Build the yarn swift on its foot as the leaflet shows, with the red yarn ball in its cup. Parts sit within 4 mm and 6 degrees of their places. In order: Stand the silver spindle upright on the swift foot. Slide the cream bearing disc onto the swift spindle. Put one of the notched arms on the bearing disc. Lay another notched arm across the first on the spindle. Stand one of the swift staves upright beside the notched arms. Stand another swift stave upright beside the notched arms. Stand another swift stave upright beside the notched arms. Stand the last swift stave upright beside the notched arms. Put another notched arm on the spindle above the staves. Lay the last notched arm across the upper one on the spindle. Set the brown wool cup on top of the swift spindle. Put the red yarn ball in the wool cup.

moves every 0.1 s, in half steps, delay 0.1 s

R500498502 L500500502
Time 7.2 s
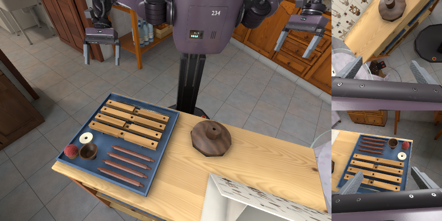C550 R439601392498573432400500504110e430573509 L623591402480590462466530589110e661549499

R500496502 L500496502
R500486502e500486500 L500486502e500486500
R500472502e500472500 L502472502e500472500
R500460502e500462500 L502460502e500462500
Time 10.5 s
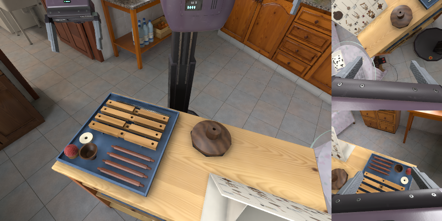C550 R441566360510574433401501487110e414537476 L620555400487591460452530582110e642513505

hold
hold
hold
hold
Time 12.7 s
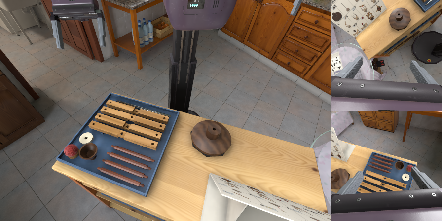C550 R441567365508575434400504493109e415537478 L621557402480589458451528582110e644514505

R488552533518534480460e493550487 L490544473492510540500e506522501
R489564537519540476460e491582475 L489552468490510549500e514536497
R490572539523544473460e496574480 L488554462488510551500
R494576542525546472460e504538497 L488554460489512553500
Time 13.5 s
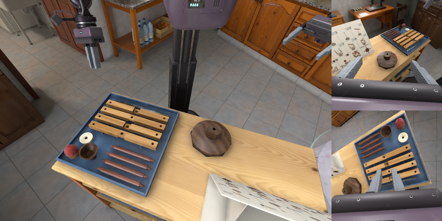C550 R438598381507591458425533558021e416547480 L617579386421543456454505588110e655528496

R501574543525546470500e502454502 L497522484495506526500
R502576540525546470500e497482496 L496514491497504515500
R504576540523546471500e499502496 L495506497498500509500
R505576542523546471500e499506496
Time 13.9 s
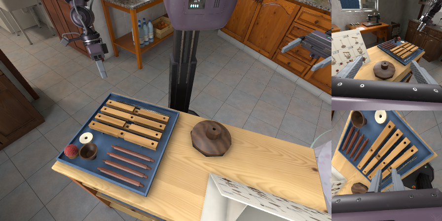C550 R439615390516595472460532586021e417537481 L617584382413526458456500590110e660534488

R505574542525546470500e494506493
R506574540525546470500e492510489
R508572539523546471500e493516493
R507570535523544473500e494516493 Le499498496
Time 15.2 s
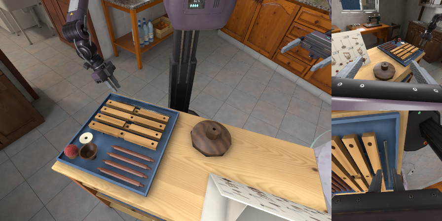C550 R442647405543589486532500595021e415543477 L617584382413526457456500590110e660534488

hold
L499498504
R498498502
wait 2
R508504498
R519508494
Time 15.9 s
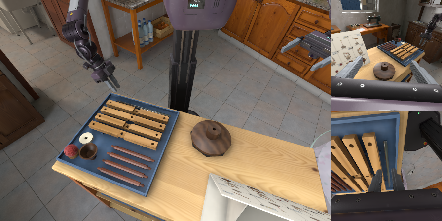C550 R442646405543589486532500595021e415543477 L616584382413526457456500590110e660534488

R536512488e496516491
R552518483e492522483
R569526478e484522462
R581532475e470500433
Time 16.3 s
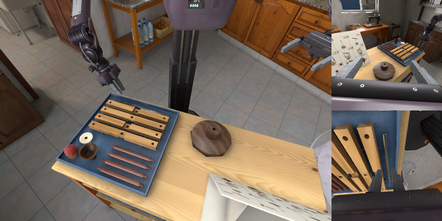C550 R450649403543589486532500595021e413546474 L616584382413526457456500590110e660534488

R580534473e463486401
R573536477e467480378
R560538482498502498500e479482369
R543542489e491488377
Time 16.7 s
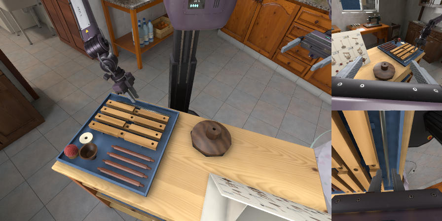C550 R469658396543589486532500595021e405544446 L616584382413526457456500590110e660534488

R525542495e501498398
R512538500500500500500e507504423
R502530502
R500522502
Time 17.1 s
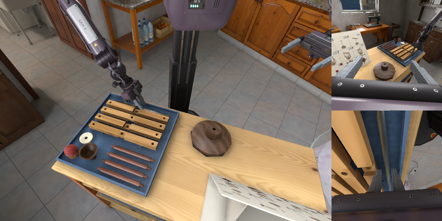C550 R474667395543589485532500595021e406544430 L617584382413526457456500590110e660534488

R498514502
R498508502
hold
hold
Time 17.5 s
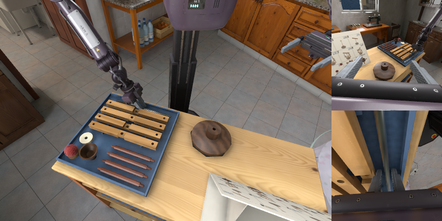C550 R474670395543589485532500595021e407545424 L616584382413526457456500590110e660534488

hold
R500498500500500500479
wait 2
R498500502
R498500502
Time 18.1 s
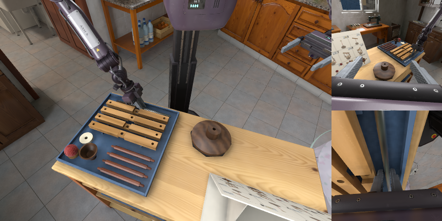C550 R474670395543589485532500595012e407545424 L617584382413526457456500590110e660534488

hold
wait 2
R498492502
R498484502
R502468500 L498498502
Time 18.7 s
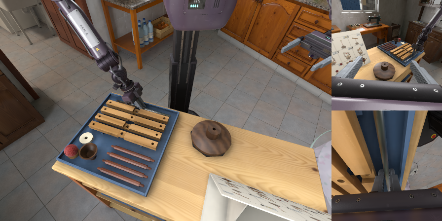C550 R474669395543589485533500595011e407545425 L616584382413526457456500590110e660534488

R504456497496498501500e491486547
R507446493492492502500e494480542 Le499496496
R513442483487486505500e494482532
R521446473479476508500e498490519
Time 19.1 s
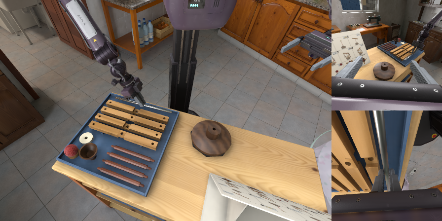C550 R475659393542589484528504596011e406541434 L616584382413526457456500590110e660533488

R530448457469468510500
R535454450464462514500
R540458447460460514500
R544458446460458514500
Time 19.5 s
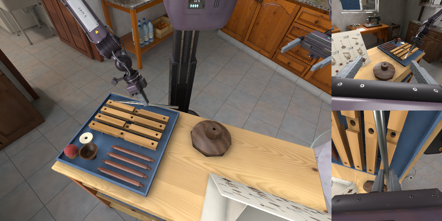C550 R482649383539588473501529596011e405540436 L616584382413526457456500590110e660533488

R544456446458456515500
R546456446458456515500
R546456448458458515500
R549456449458458515500
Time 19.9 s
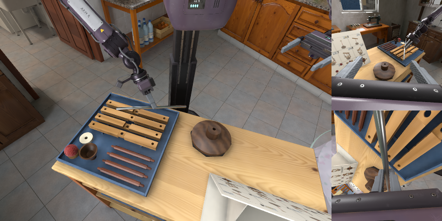C550 R492640371541582459466555576011e406542430 L616584382413526457456500590110e660533488

R549456451458458515500
R550456453458456515500
R552454455458456515500
R555454458458456515500
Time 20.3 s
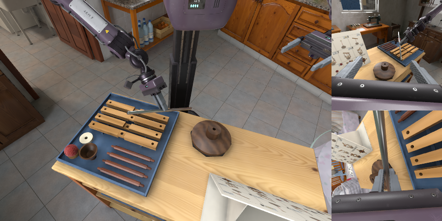C550 R503630359547572449438568540011e408544423 L616584382413526457456500590110e660533488

R555456460459458517500
R557456462458458515500
R560456465460456514500e521504453
R561456471460456514500e522498450
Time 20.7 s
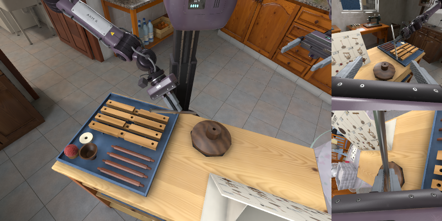C550 R517621350556562445424565495011e411546414 L617584382413526457456500590110e660533488

R563458477458456515500
R566460484458456515500
R570460492458458515500
R572466502458458515500
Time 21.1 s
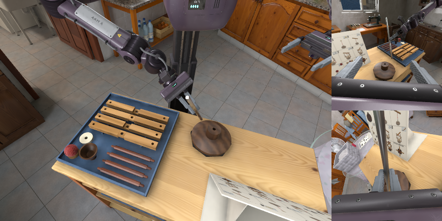C550 R532612345568553449426546450011e416546403 L617584382413526457456500590110e660534488

R571470510460456514500
R568476523460458514500
R561484530462460514500
R549496531470468512500
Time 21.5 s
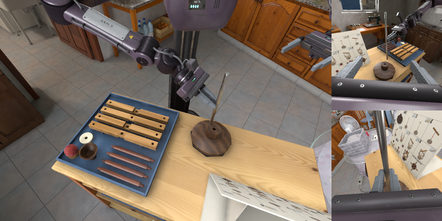C550 R548607348577546457444517419011e423547393 L617584382413526457456500590110e660534488

R536506525477476509500e525500472
R521514520487484505500e522500479
R509516513492490502500e512506489
R499516506
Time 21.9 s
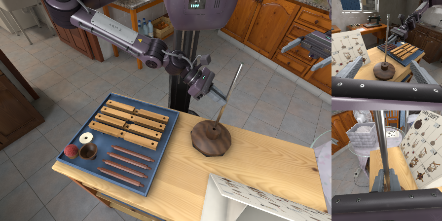C550 R556609353581546463459501409011e429547387 L617584382413526457456500590110e660533488

R496508503
R496502503
hold
R498498502
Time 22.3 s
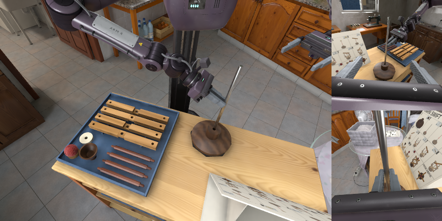C550 R556611353581545464459500409011e429549386 L617584382413526457456500590110e660533488

hold
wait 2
R496500503
R496504503
R498506502
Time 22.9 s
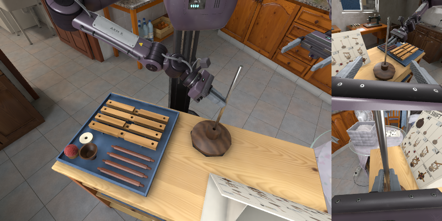C550 R556611353581545464459500409011e430549386 L617584382413526457456500590110e660533488

R498506502
R498508502
R496508503
R496508503
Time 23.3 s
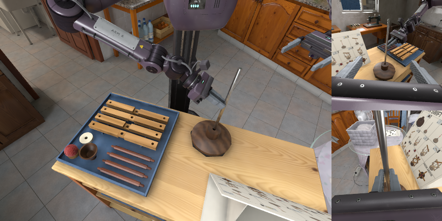C550 R556614353581545464459500409011e430550386 L617584382413526457456500590110e660533488

R496508503
R496508503
R496508503
R498508502
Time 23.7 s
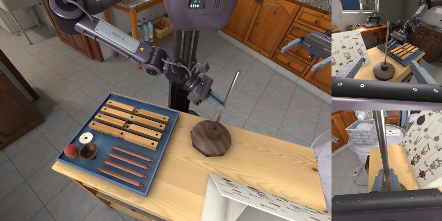C550 R556616353581545464459500409011e431551386 L617584382413526457456500590110e660533488

R498508502
R496508503
R496508503
R496508503
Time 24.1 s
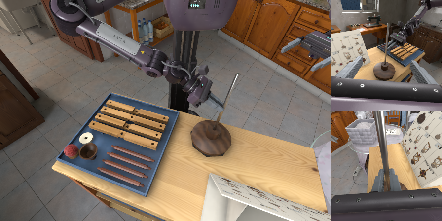C550 R556618353581545464459500409011e431552386 L617584382413526457456500590110e660533488

R498508502
R498508500
R496508501
R496508503
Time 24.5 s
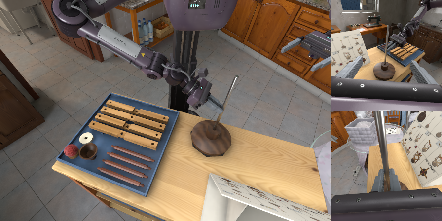C550 R556621353581545464459500409011e432554385 L617584382413526457456500590110e660533488

R496506503
R496506503
R498508502
R498508502
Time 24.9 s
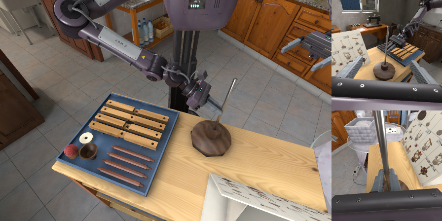C550 R556623353581545464459500409011e432555385 L617584382413526457456500590110e660533488

R496506503
R496506503
R498504502
R498502502
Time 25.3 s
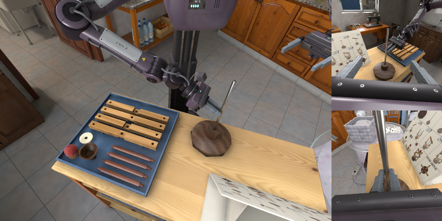C550 R556625353581545464459500409011e433556385 L617584382413526457456500590110e660533488

hold
hold
R498502500500500500515
hold
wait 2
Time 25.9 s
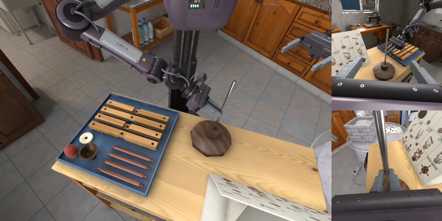C550 R556625353582545464459500409011e433556385 L617584382413526457456500590110e660533488

hold
R496498503
hold
hold
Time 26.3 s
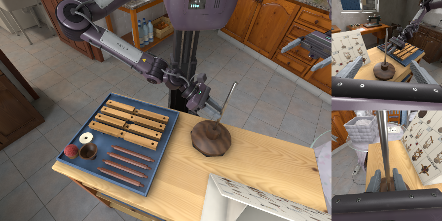C550 R556626353582545464459500409026e433556385 L617584382413526457456500590110e660533488

hold
hold
hold
hold
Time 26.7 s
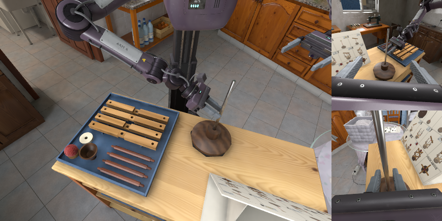C550 R556626353581545464459500409026e433556385 L617584382413526457456500590110e660533488

hold
R493498506498500500540
R483498508
R470500512
R454500516502502500500
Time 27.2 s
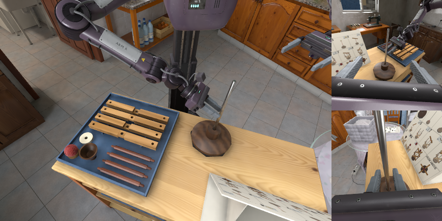C550 R554626353581545463459499409026e432556386 L617584382413526457456500590110e660533488

R431502514502508502500e455482540
R410504510502512502500e448478554
R395510503505518503500e443480569
R383514498507522505500e442484585
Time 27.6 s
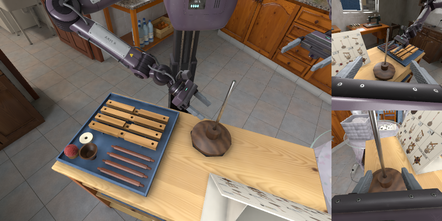C550 R540626356579547460454500411066e422553395 L617584382413526457456500590110e660533488

R374518495507524505500
R372522494507526505500
R374524493507526505500
R374526493507526505500
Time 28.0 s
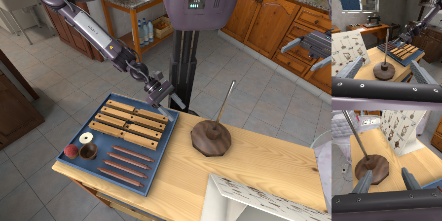C550 R513630354568552449439503421066e410548415 L616584382413526457456500590110e660533488

R372526492506526507500
R372526494506526507500
R372528494507526505500
R372528494507526505500
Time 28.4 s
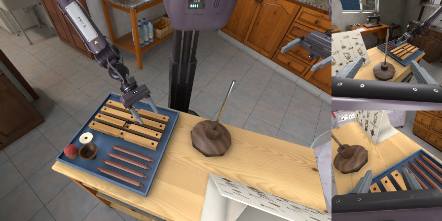C550 R481637352553558438422504437066e406541433 L616584382413526457456500590110e660533488

R372528494507526507500e497488533
R372530496507526507500e495494527
R374530495507526505500e498496519
R374528495507526505500
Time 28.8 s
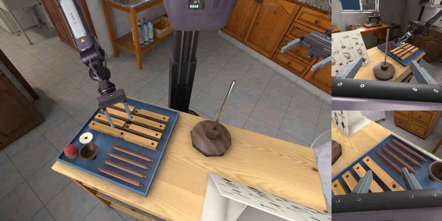C550 R456643351539563433412503452066e405539438 L616584382413526457456500590110e660534488

R372530496507528507500
R379528496506526507500
R396524499505522505500
R414522501505518505500
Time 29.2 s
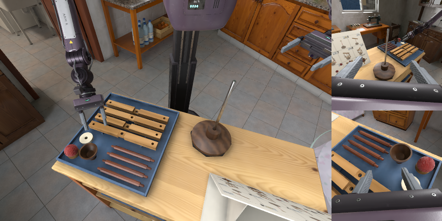C550 R428650349523568430404502470066e405539439 L616584382413526457456500590110e660534488

R441514500503512504500
R465506499502508502500
R484502501
hold
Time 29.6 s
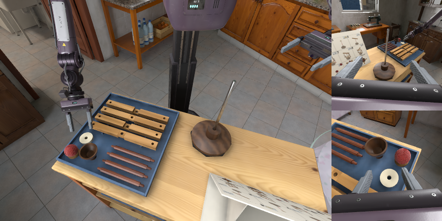C550 R413653349515570431402501480066e405539437 L616584382413526457456500590110e660534488

hold
R500498502
R500500502
R502506498
R503516493
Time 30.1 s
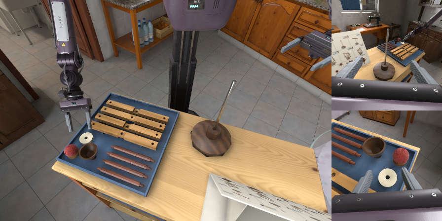C550 R413654349514571431402501481066e405540437 L616584382413526457456500590110e660534488

R502530491
R503540493
R501542496
R502542498
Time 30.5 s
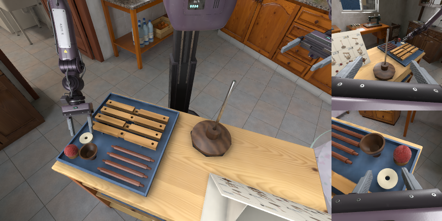C550 R413660347514571431402501481066e406543430 L616584382413526457456500590110e660534488

R502534502
R503526504
R501516504
R498508502
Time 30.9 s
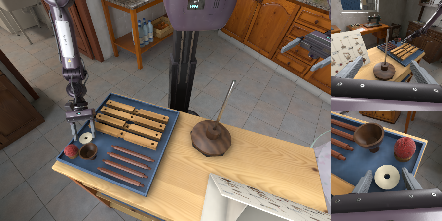C550 R414668346514571431402501481066e408549422 L616584382413526457456500590110e660534488

hold
R500500502
hold
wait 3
R500498502500500502460
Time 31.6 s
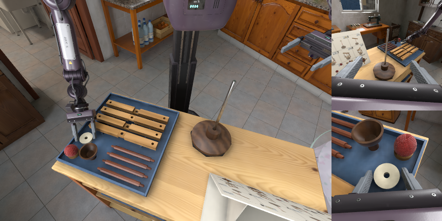C550 R414669347514571431402501481066e408550421 L616584382413526457456500590110e660534488

R500498502500500502460
R500498500498500500460
hold
hold
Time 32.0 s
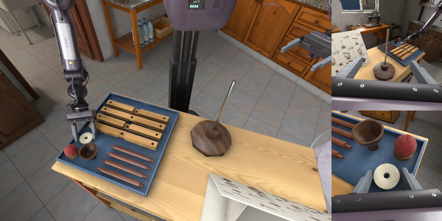C550 R413669346514570430402500481066e408550421 L616584382413526457456500590110e660534488

R501500504500500500460
R501500504500500500490
R500500502500500500490
R500500502500500500490
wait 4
R500492502
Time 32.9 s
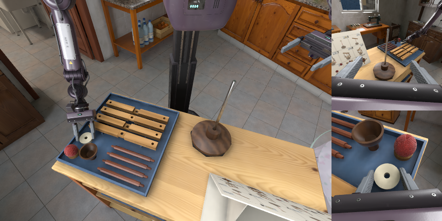C550 R414669346513570430402500481057e409550421 L616584382413526457456500590110e660534488

R500482502
R502466500
R506454501
R520440500500496500500
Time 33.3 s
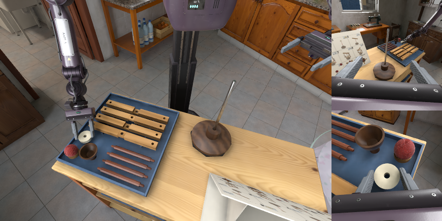C550 R414664346513570430402500481057e407547425 L616584382413526457456500590110e660534488

R539434500500490500500
R563432497500484498500e494468542
R582434493500480498500e498472531 Le501494496
R598436492500478500500
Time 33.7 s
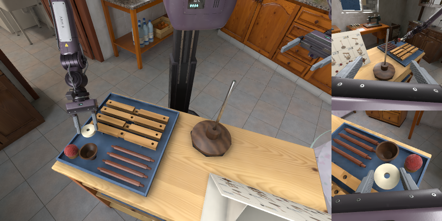C550 R427648345521570432405500470057e405538437 L616584382413526457456500590110e660533488

R609438494500476500500
R613434493500474498500
R613438495500472500500
R612438497500472500500
